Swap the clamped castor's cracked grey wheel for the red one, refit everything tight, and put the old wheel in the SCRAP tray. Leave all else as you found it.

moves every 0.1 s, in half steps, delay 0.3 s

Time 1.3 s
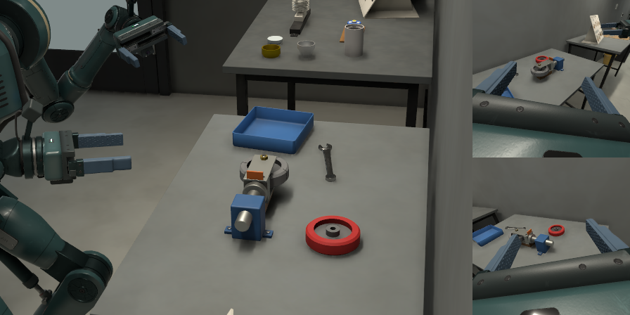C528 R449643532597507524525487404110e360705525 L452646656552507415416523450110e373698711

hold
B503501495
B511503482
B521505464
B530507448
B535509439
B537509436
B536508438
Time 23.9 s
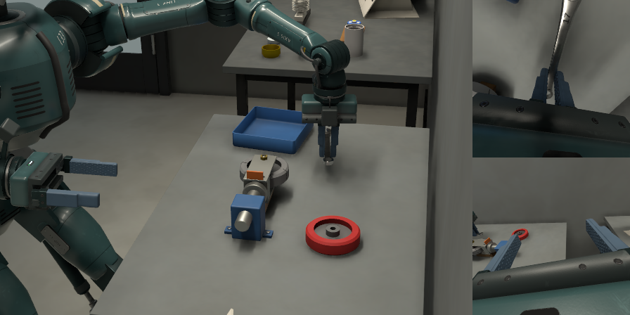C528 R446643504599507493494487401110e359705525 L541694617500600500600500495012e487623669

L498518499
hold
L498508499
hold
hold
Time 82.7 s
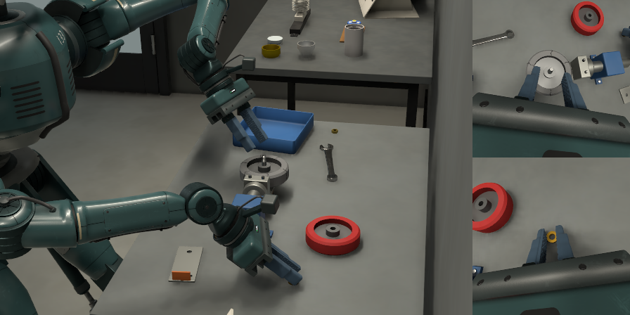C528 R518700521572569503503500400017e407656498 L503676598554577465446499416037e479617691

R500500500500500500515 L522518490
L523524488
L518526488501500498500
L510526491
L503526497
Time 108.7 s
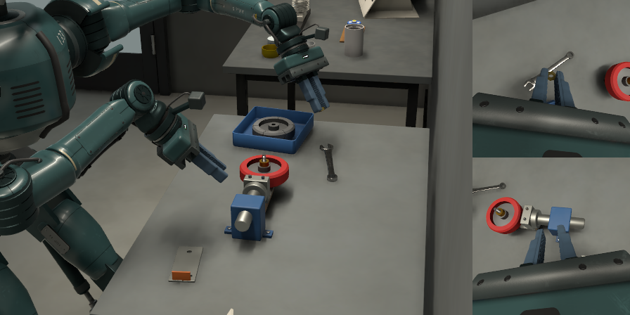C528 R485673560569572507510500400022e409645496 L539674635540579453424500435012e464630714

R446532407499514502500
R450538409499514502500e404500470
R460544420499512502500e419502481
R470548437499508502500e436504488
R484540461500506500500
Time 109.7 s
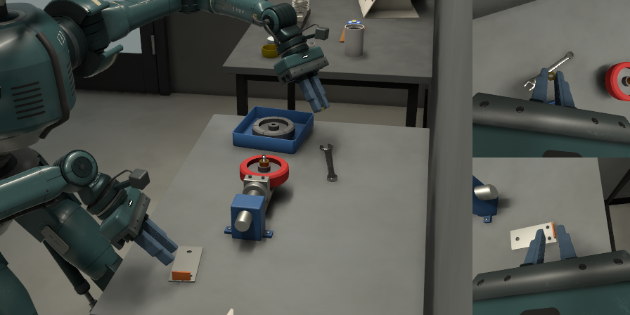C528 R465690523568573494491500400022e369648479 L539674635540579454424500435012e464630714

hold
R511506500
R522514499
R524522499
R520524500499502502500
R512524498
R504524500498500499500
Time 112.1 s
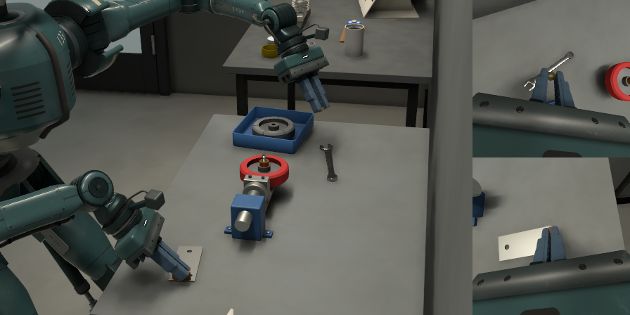C528 R471699523568573493490499400003e374653481 L539674635540579454424500435012e464630714

R517434527500502500500
R529428545500504500500
R539434562500504500500
R546444572501504498500
R550458578503506499500e597486543
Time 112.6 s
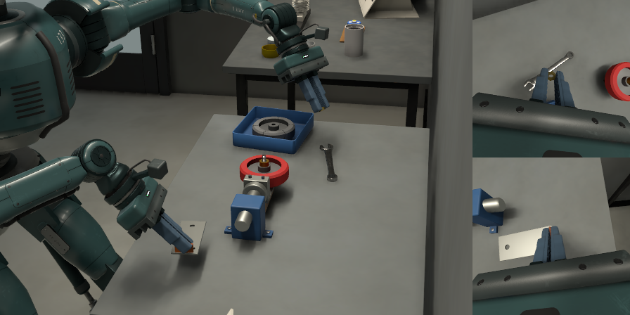C528 R473685527567573492489499401003e378648481 L539674635540579454424500435012e464629714

R552468581503506499500e598486555
R553476585500506500500e595488562
R553484585500506500500e589490571
R553488585501506498500
R553494584501506498500
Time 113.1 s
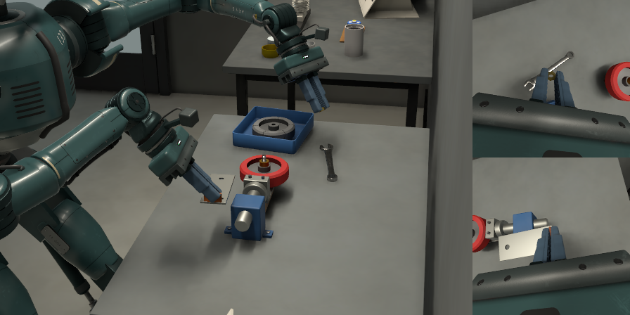C528 R486673547567574489484499401003e403645491 L539674635540579454424500435012e464630714

R550500582501506498500
R545504573
R532510553501502498500
R519512532
R510508513
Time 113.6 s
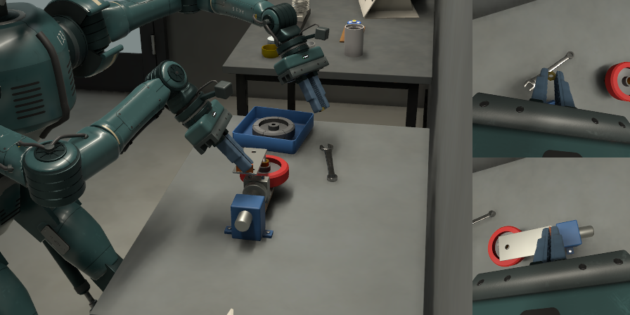C528 R500672569566573484478499402003e424643512 L539674635540579454424500435012e464630714

R503502503502500501500
hold
hold
R498508499501502498500
R496518498
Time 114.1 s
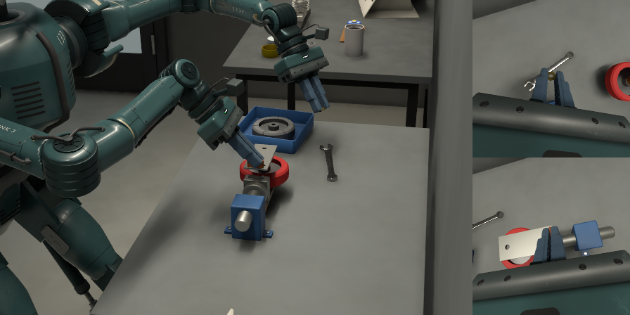C528 R504674575566573484478499403003e429644520 L539674635540579454424500435012e464630714

R498520499
R500516500
R500510500
hold
hold
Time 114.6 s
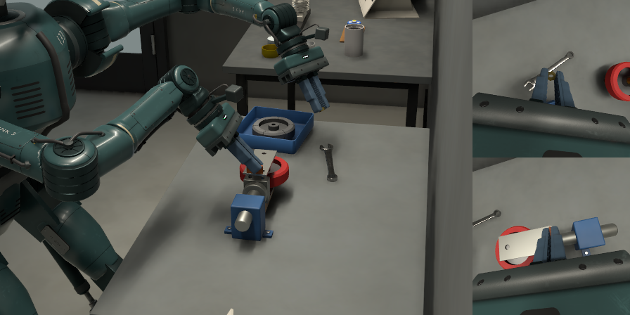C528 R504677575566573484477499403003e428645520 L539674635540579454424500435012e464630714

hold
R498504499
R498508499
R500510500
R500508500
R499504502
hold
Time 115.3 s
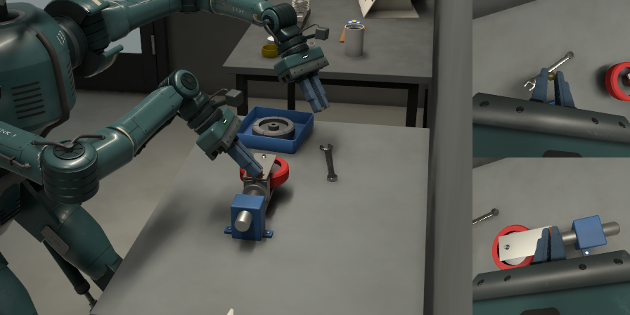C528 R503679575566573484477499403003e428647520 L539674635540579454424500435012e464630714

R500504500
hold
hold
R500500500
R500500500500500500519
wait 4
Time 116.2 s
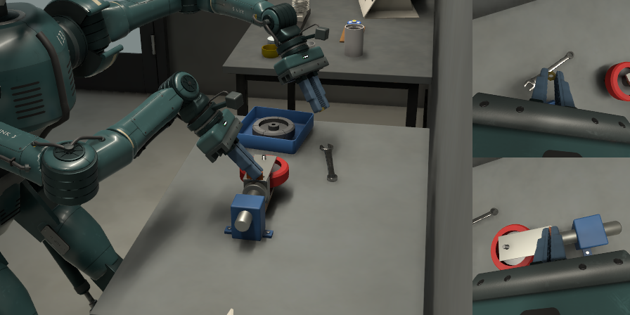C528 R503680575566573484477500403003e428647520 L539674635540579454424500435012e464630714

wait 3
L498498499
L494490493503498503500
R500496500 L487480484505496509500
R500478500 L475478467509492515500
R499456497 L461484453511488520500e530472465
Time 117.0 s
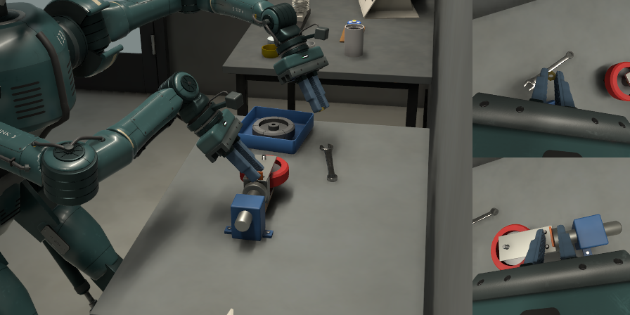C528 R503680575566573484477500403022e428647520 L539674635540579454425500434012e464630714

R500440489 L454490444514484523500
R502432475500500500540 L451496442518484525500
R505432452499500502540 L451502442518484525500
R507436431501500503540 L451504442518484525500
R510448415501500503540 L451506442518482525500
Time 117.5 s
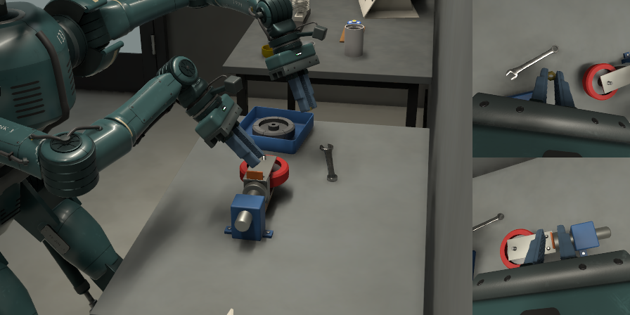C528 R503670573566573484477500403022e428643519 L530669624530589466432495427012e470624707

R511458409501500503540 L450510439518482523500e532472425
R510468404501500503540 L449514441519482521500e528472419
R509474402501500503540 L451516442520482519500
R508480404500500504539 L455522446518484519500
R510484411 L461526453514486517500
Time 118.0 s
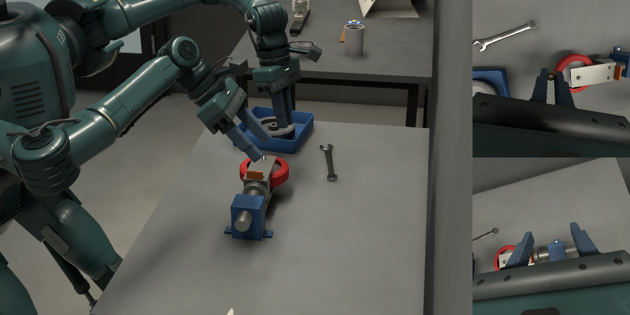C528 R506655553565575484477500403066e422636509 L516671608513598485446494416012e480617689

R508490430 L474526469511490511500
R505494452 L487520486507494505500
R501498477 L493512495
hold
R500500500502500501500
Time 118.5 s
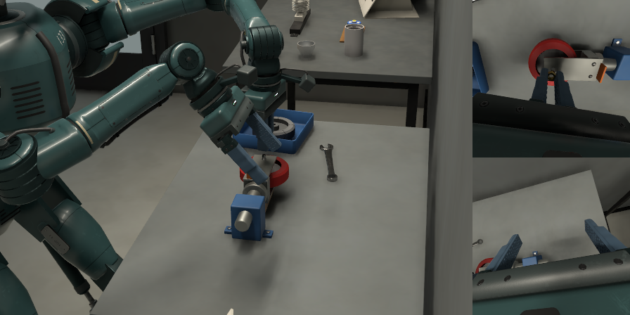C528 R508651531563576485477500403110e414634500 L506677597500600500458500409012e486615669

L502500501
hold
hold
hold
L500508500
L500514500
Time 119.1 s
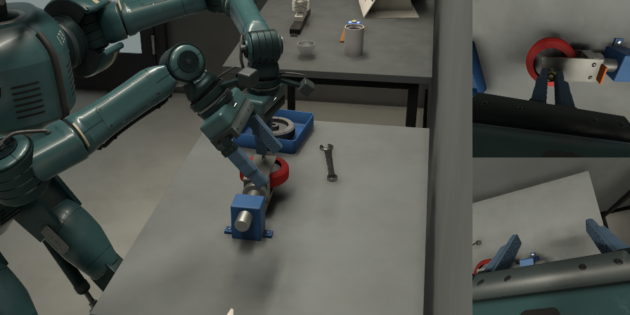C528 R508651529563576485477500403110e413634499 L506678596500600500458500409012e486616668

L500518500
L500516500
hold
hold
L500504500
L500502500500504500500
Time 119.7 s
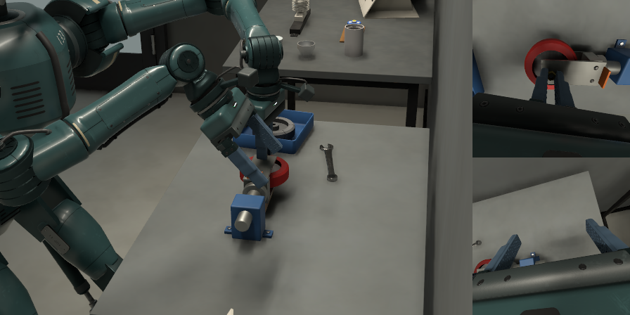C528 R508651529563576485477500403110e413634499 L506681596500600500458500409012e486617668

L500502500500526500500
L500502500500552500500
L500502500499578502500
L500502500499596502500e500506504
L500502500500604500500
L502502501498606499500
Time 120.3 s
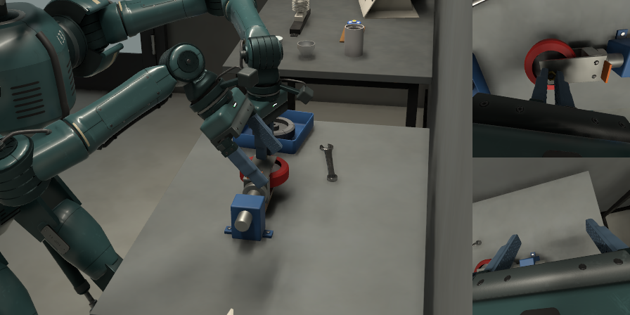C528 R508651529563576485477500403110e413634499 L506681596500600500442500419012e486618668

L502502501497606501500
L502502501499604502500
L502502501500604500500e500500500
L502502501500604500500
L502502501500606500500
